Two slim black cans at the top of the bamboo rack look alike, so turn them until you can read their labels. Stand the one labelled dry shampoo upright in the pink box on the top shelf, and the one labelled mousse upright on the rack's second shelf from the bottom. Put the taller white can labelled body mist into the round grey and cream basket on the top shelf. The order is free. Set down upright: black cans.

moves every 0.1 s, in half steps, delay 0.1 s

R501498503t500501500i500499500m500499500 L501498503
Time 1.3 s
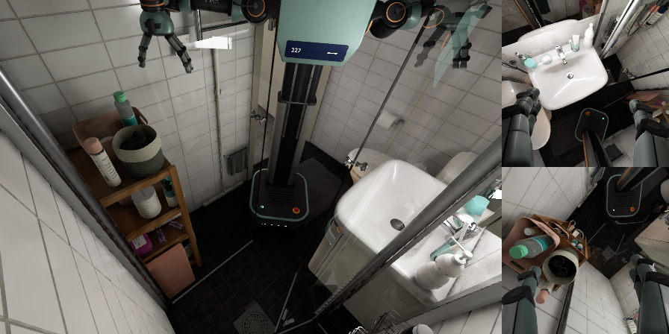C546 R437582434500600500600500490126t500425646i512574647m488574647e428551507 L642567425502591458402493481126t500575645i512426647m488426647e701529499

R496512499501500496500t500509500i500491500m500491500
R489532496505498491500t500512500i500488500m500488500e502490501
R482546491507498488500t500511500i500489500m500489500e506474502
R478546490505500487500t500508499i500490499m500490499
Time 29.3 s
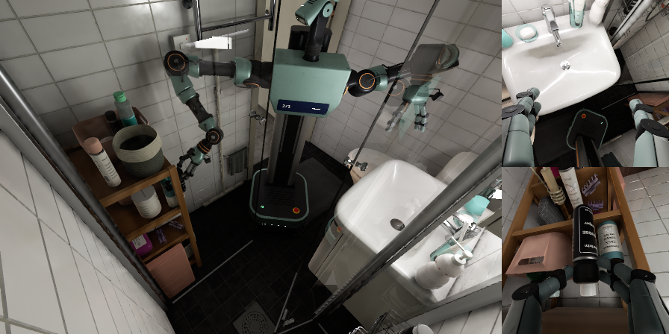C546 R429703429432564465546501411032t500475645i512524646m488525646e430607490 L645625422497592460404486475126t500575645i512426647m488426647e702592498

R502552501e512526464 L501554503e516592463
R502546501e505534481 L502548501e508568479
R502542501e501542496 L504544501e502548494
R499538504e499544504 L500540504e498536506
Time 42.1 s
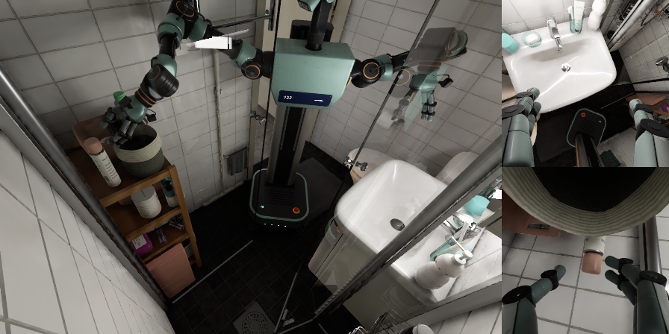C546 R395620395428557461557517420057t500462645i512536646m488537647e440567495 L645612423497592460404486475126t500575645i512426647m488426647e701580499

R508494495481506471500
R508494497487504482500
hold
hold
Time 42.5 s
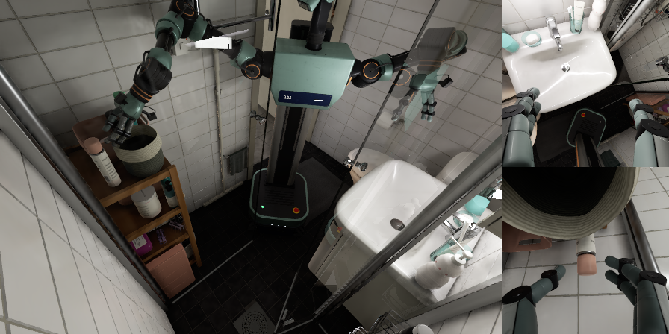C546 R396620394436564457555500417057t500462645i512536646m488537647e439567497 L645612423497592460404486475126t500575645i512426647m488426647e701580499

hold
hold
hold
R500498504
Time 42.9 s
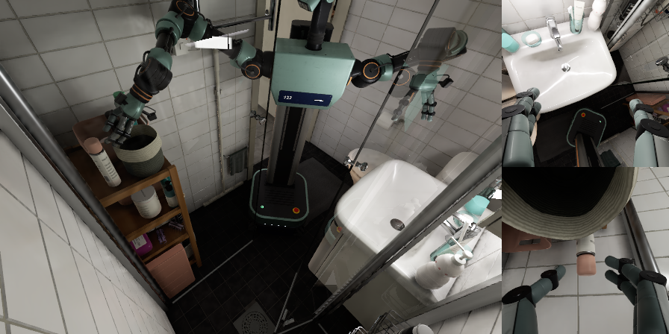C546 R397620394436564458555500417057t500462645i512536646m488537647e439567497 L645612423497592460404486475126t500575645i512426647m488426647e701580499

R500498504
R500498504
hold
hold
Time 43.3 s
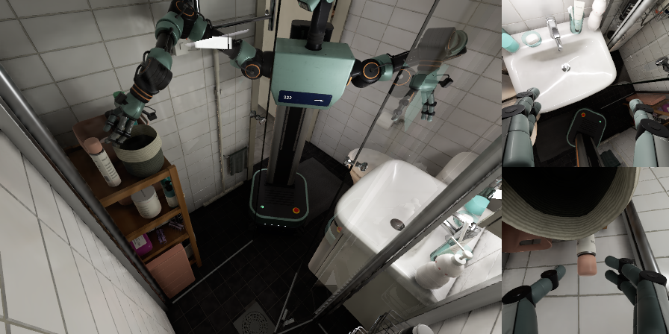C546 R396620394436564458555500417057t500462645i512536646m488537647e439567497 L645612423497592460404486475126t500575645i512426647m488426647e701580499

R474514484
R448528468501500498500
R447528465
R463518473
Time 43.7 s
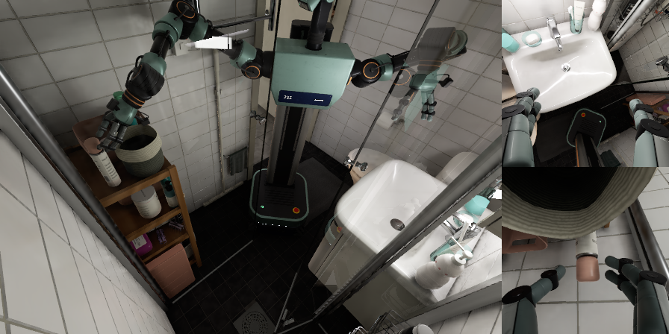C546 R390624390437565458555500417057t500462645i512536646m488537647e440566492 L645612423497592460404486475126t500575645i512426647m488426647e701580499

R481506488
hold
hold
hold
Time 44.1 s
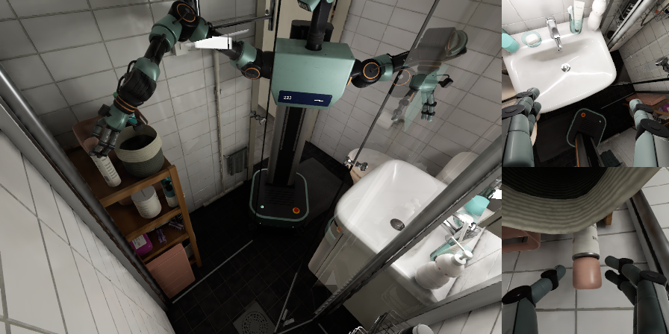C546 R386626387437565458555500417057t500462645i512536646m488537647e442566486 L645612423497592460404486475126t500575645i512426647m488426647e701580499

Rt500504500i500496500m500496500
Rt500512500i500488500m500488500
Rt500512500m500488500
Rt500511500i500489500m500488500
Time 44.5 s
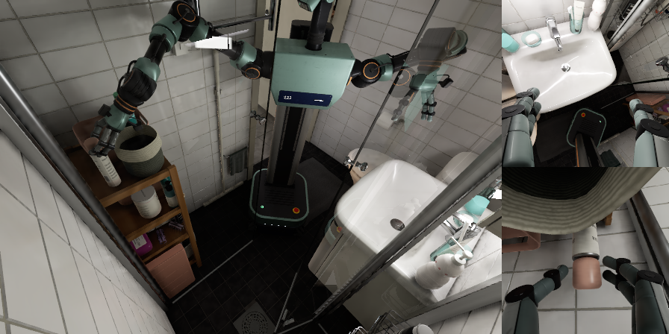C546 R386626387437565458555500417044t500469645i512530647m488531647e442566486 L645612422497592460404486475126t500575645i512426647m488426647e701580499

Rt500505499i500496499m500496499
Rt500515495i500489497m500490497
Rt500523491i500483494m500485494
R499498502t500517494i500486496m500488496
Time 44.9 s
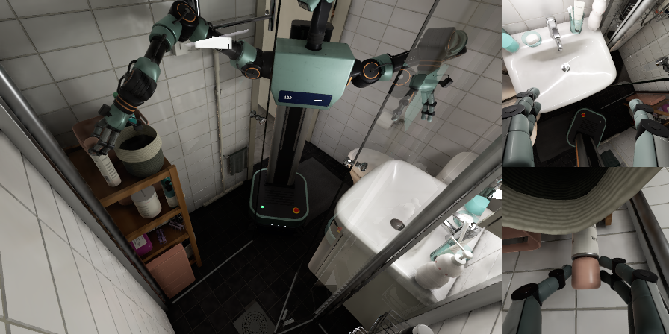C546 R386626387437565458555500417035t500474645i512527646m488525647e442566486 L645612423497592460404486475126t500575645i512426647m488426647e701580499

Rt500520493i500483495m500485495
Rm500485496
R501492503
R501468503
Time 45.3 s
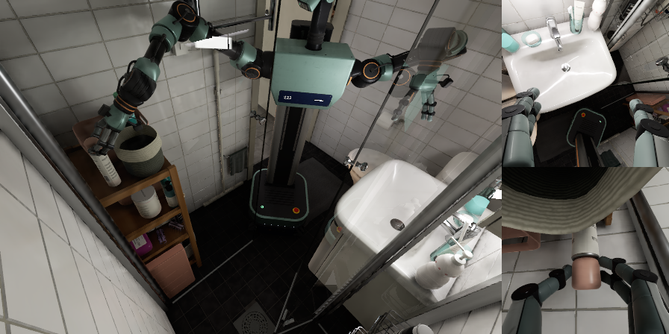C546 R386626387437565458555500417035t500474645i512526646m488525646e442566486 L645612423497592460404486475126t500575645i512426647m488426647e701580499

R501436503
R503408503t500521493i500482495
R503392503
R503388503t500523491i500480494m500482494
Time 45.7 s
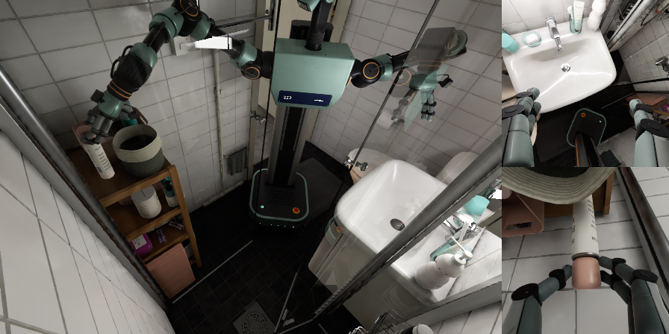C546 R386612387437565458555500417035t500474645i512526646m488525646e444562487 L644612423497592460404486475126t500575645i512426647m488426647e701580499

R503384503t500526490i500478493m500480494
R506390507500502500500t500527489i500477493m500479493
R515398516499506502500
R542436542499516502500
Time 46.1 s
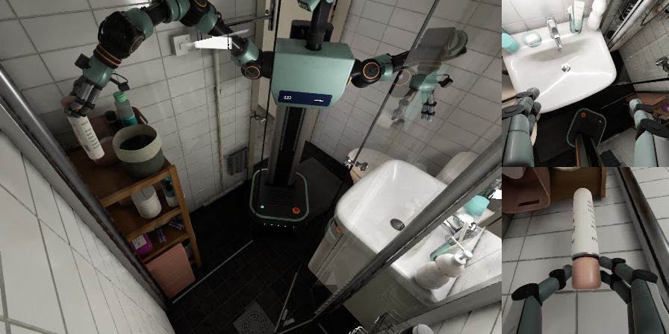C546 R386589388436565458554500416034t500474645i512526646m488525646e452554487 L644612423497592460404486475126t500575645i512426647m488426647e701580499

R565474565500526500500
R577494578500530500500
R575504578500530500500
R563526565500526500500
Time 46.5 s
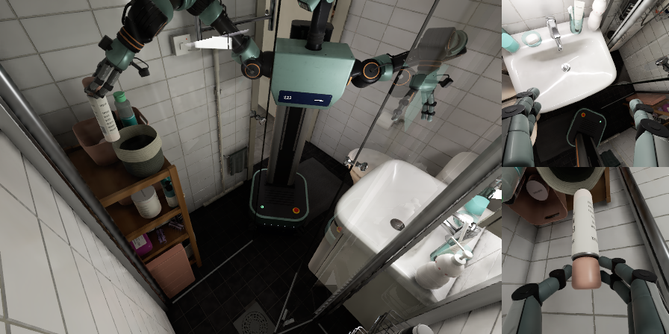C546 R400583401430564470539500408034t500474645i512526646m488525646e456547496 L645612423497592460404486475126t500575645i512426647m488426647e701580499

R546544547502520501500
R526536527502512501500
R509514510
hold
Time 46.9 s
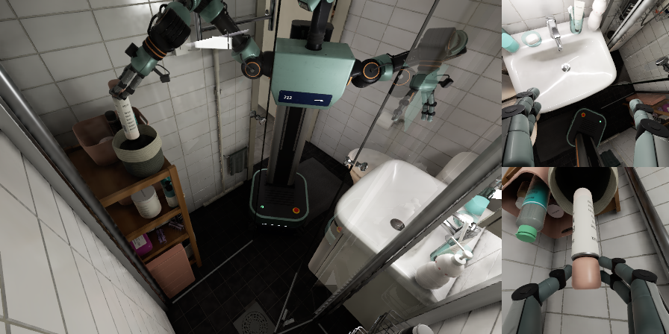C546 R408590409426564479527501404034t500474645i512526646m488525646e456546501 L645612422497592460404486475126t500575645i512426647m488426647e701580499

hold
R501538503499500497500
R501580503
R499600502
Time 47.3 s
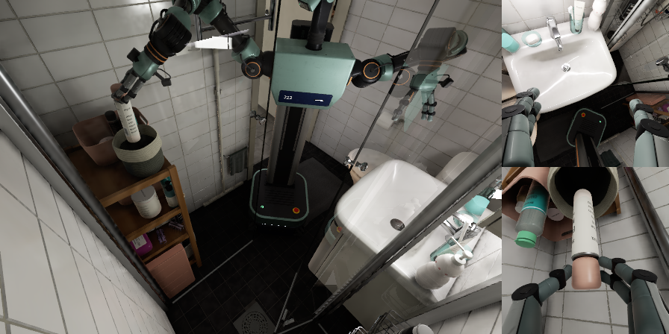C546 R408596410427565479527500404034t500474645i512526646m488525646e455548501 L645612423497592460404486475126t500575645i512426647m488426647e701580499

R499598502501500498500
R501596503
R503586503498500499500
R503566503498500499500
